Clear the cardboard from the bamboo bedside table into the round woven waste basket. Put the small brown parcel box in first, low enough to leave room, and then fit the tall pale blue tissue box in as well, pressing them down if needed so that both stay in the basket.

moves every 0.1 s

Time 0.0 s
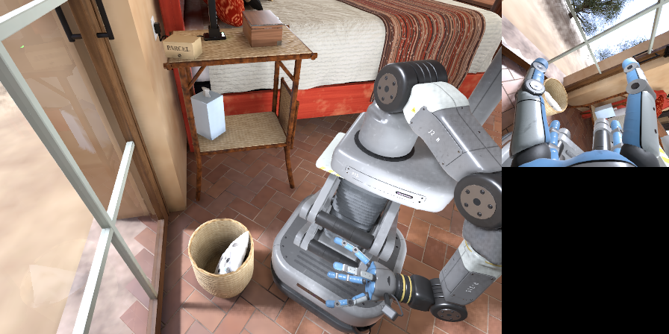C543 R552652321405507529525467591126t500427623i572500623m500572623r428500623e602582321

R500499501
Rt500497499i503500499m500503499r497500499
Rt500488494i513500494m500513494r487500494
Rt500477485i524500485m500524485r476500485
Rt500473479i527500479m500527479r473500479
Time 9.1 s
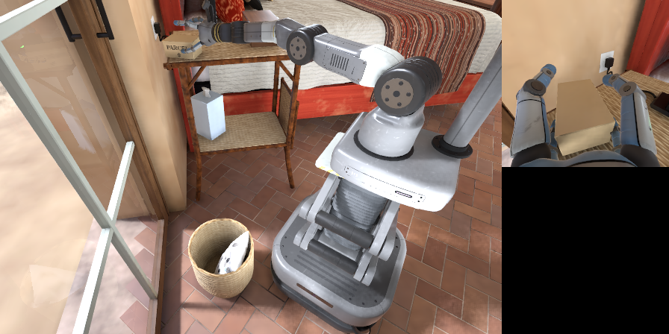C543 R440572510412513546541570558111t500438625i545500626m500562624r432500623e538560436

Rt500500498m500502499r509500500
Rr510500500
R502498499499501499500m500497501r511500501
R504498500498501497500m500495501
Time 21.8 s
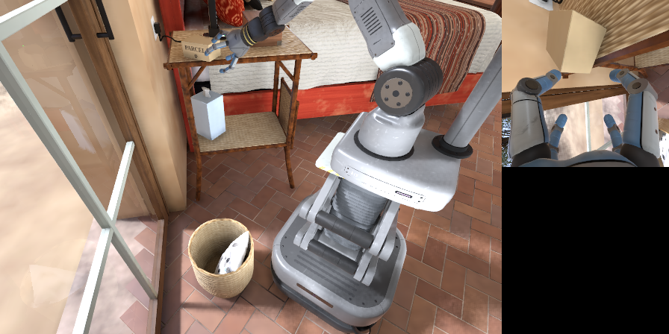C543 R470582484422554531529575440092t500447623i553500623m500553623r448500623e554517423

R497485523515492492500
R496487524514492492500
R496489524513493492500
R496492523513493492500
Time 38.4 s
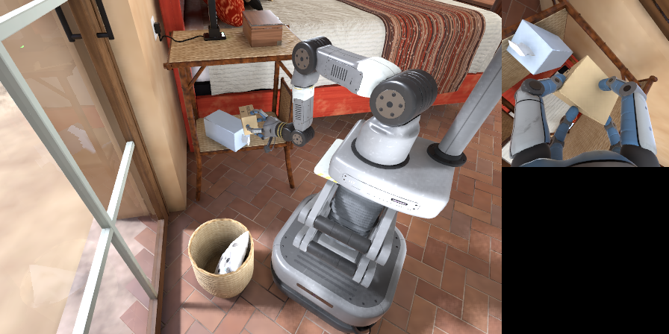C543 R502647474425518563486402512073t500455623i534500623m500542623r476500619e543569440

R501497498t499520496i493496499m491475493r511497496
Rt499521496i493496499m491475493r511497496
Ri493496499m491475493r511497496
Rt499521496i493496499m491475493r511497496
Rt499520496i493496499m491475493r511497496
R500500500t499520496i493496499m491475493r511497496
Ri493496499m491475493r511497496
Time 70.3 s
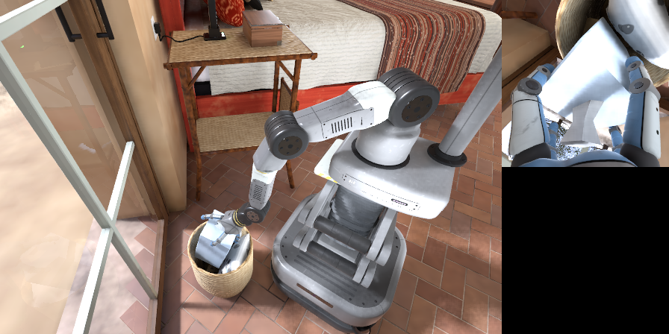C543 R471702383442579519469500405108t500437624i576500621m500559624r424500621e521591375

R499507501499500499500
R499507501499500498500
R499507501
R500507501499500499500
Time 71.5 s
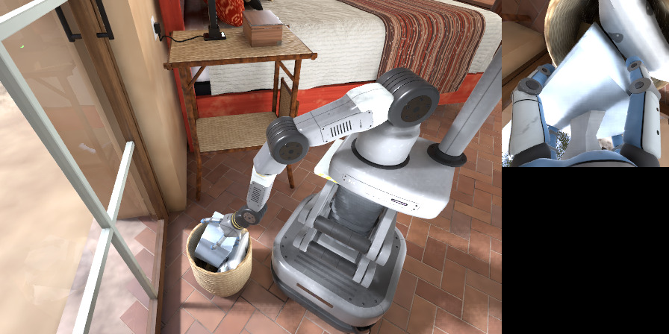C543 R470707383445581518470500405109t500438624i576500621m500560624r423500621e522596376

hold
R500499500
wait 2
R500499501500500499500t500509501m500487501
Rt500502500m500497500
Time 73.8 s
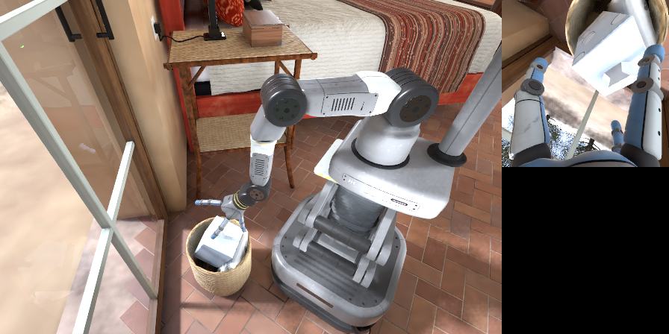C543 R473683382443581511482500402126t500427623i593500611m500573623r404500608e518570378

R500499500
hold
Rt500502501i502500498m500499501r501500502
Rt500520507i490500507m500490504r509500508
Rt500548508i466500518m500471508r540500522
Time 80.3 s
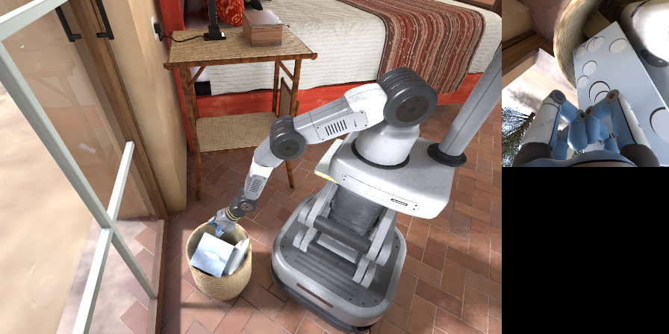C543 R465712389444583502496500400000t500490564i507500570m500503577r493500570e524602388

R499503501m500508443
R498503501i504500450
R498504501m500511437
R499504501t500503545m500520435
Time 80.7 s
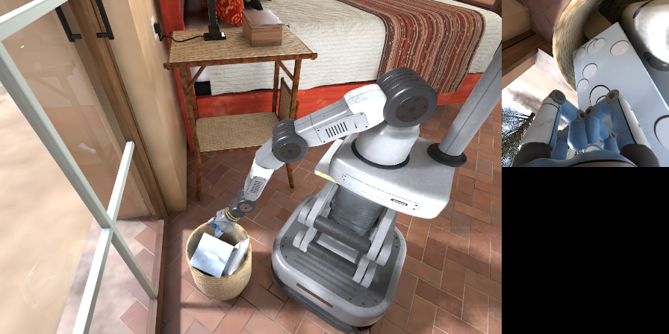C543 R464714389444583502496499400000t500490564i507500570m500502577r493500570e525605388

R499503501m500519434
R499502501m500522436r493500446
Rt500503546m500521435
R500500500m500523438
R500500500t500504546i504500449m500522439
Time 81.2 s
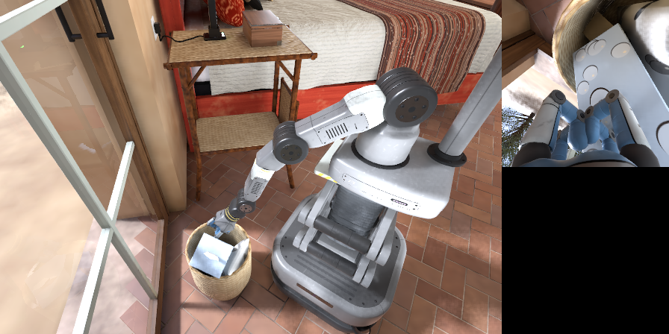C543 R464715390444583502496499400000t500490564i507500570m500503577r493500570e526607388

Rm500521438r494500446
R500498501m500523441
R501492504500500497500m500523439
R502484507500501494500m500526442
R502478509500502490500m500512443
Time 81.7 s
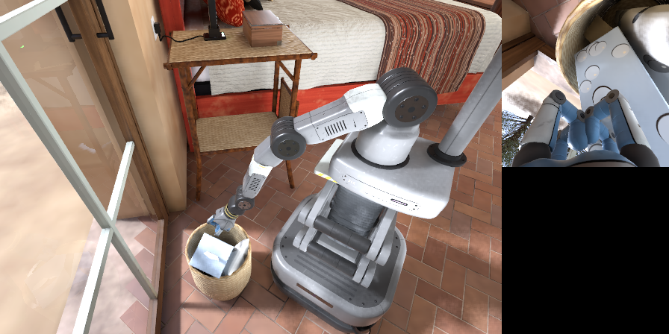C543 R464713391447585502496499400000t500490564i507500570m500503577r493500570e524602389

R502477508499503487500t500505546m500506442r494500445
R501480504498502488500i503500449m500508443
R501486505500502491500m500506445
R501488507501502492500
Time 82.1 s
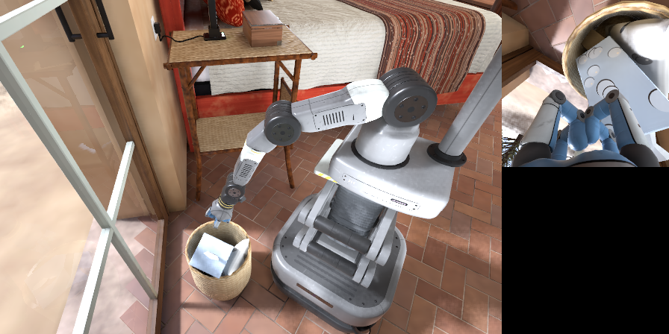C543 R465704394462593502492499400000t500490564i507500570m500503577r493500570e520592391

R501488504500502492500m500503444
R500487502500502492500t500505547m500506444
R501489502499501493500i503500448m500504443
Rt500506547m500507443
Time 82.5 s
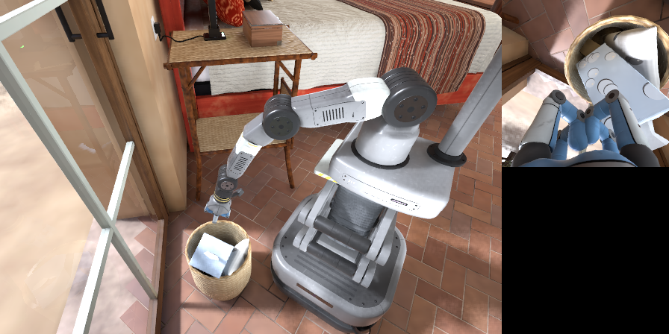C543 R466699395473596503490500401000t500490564i507500570m500503577r493500570e519588391

Rm500505443
Rm500507443
Rm500506445
R500496500m500504444
R500488502500500502500m500506445
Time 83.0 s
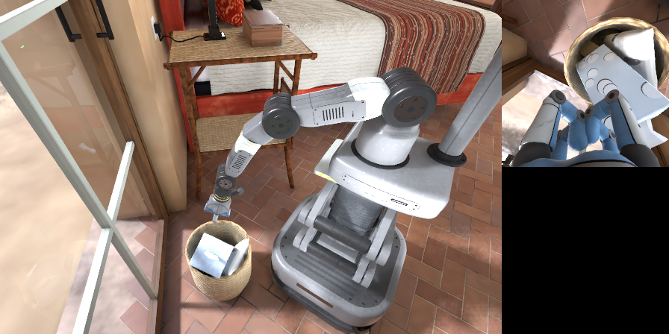C543 R466699395474597503490500401000t500490564i507500570m500503577r493500570e519588391

R500479504500500504500m500504443
R501470504500501506500t500507547m500507444r494500444
R503464504500501508500m500505446
R507462504501500510500
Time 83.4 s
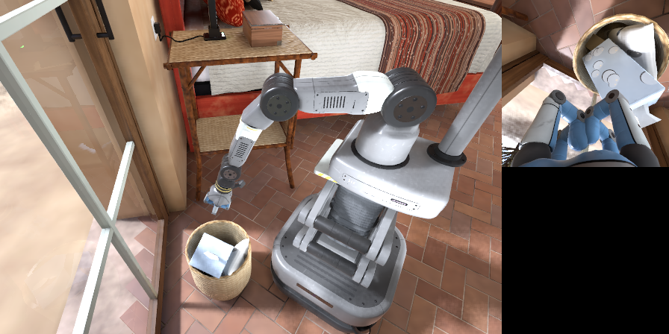C543 R466689397467594503489499401000t500490564i507500570m500503577r493500570e518573393

R512462504501500511500m500503445
R517462503501501512500m500505445
R521463502502500512500m500504444r495500444
R522465502502500511500m500507444
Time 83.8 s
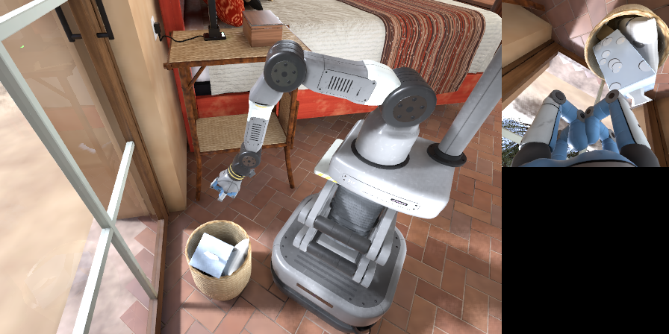C543 R473670398449586505489499401000t500490564i507500570m500503577r493500570e520556394

R521468502502501510500m500505446
R518475502502501508500
R512483502501500505500m500503445
R506491501m500505445
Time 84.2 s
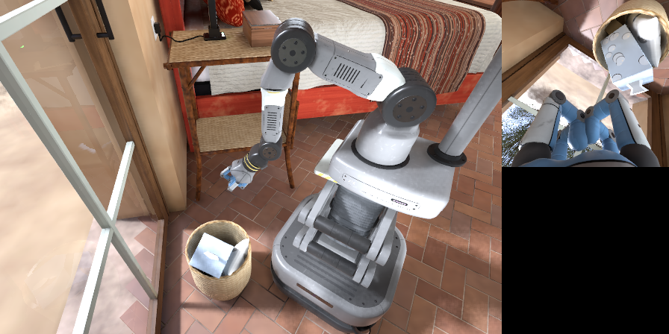C543 R480659399440579507488500401000t500490564i507500570m500503577r493500570e523547394

Ri502500447m500504444
Rm500507444
Rm500504444
Rm500506444
Rm500505445
Rm500503444
R500500500m500506445
Rm500505445
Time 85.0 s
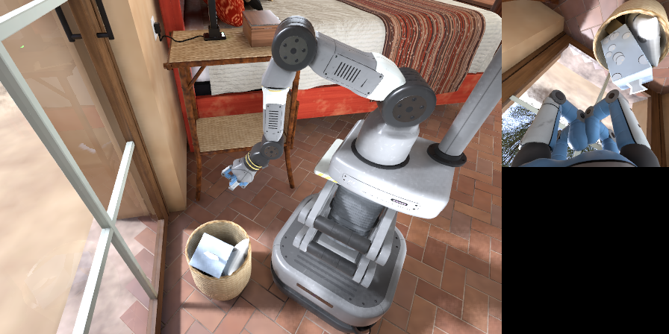C543 R480659399439579507488500401000t500490564i507500570m500503577r493500570e523546395

Rm500507444
Rm500505446
Rt500508545m500501445
Rt500506548i495500453m500494452r503500449
Rt500488558i480500472m500478475r523500469
Rt500461562i480500516m500482518r524500511
Rt500448559i516500549m500518550r492500546
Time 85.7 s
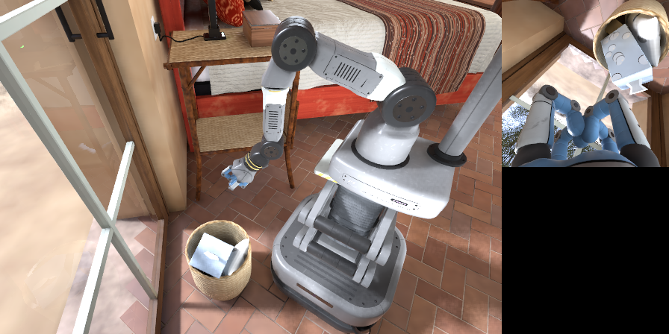C543 R480659399439579507488500401000t500488588i507500572m500496595r494500572e523547394

Rt500448549i571500549m500572543r440500552
Rt500450515i567500541m500576518r432500541
Rt500479498i556500509
Rt500490498m500525493
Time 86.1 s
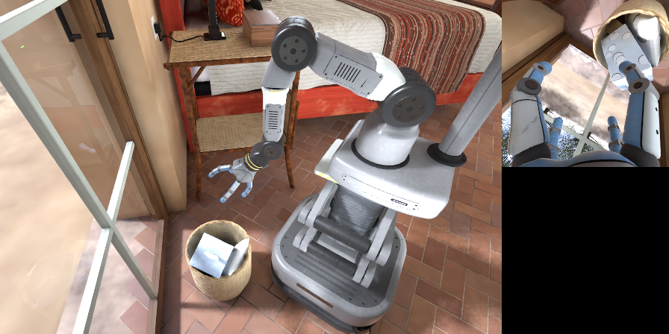C543 R480659399439579507488500401123t500432622i569500623m500568626r432500623e523547394

Rt500495499i508500498r489500497
Rt500499501m500504499
Ri502500500r499500500
Rt500500501
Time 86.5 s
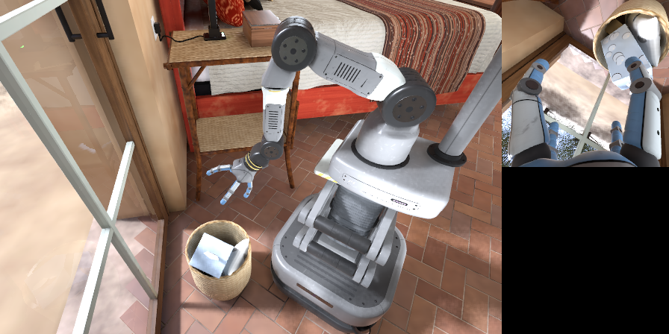C543 R480659399439579507488500401126t500429623i575500621m500575623r425500621e523547394

Rt500499500i499500501r501500501
Ri499500501m500501500r501500501
Rt500499500
hold
Ri499500501m500501499r501500501
hold
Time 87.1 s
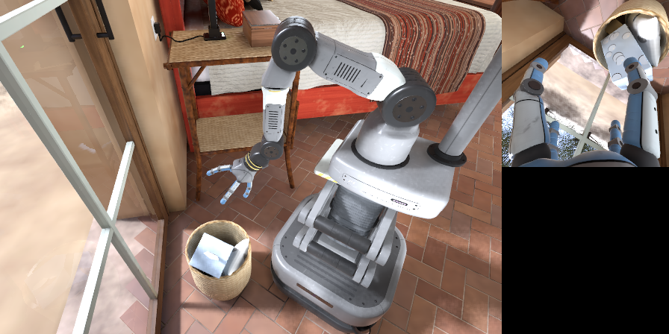C543 R480659399439579507488500401126t500427623i574500623m500573624r426500623e523547394

Rm500502498
hold
Ri499500500m500504497
hold
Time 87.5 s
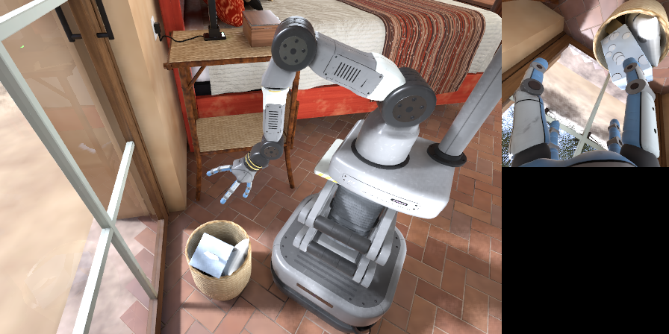C543 R480659399439579507488500401126t500427623i573500623m500571625r427500623e523547394

hold
hold
hold
hold
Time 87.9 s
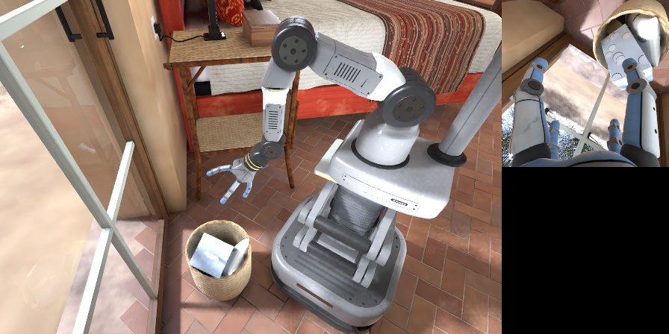C543 R480659399439579507488500401126t500427623i572500623m500571625r427500623e523547394

done
